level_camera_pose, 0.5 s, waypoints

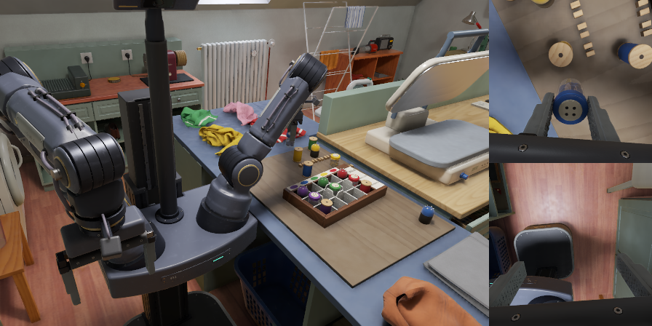R -195 461 402, 0 100 0, -84 0 -55, 110. L 218 603 1299, 0 100 1, 12 1 -99, 39. Base. Camera 1598, 2 50 87, 100 -4 0
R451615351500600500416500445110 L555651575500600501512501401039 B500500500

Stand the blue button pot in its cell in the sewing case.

R451615350500600500416500445110 L569650528500600500512500401032
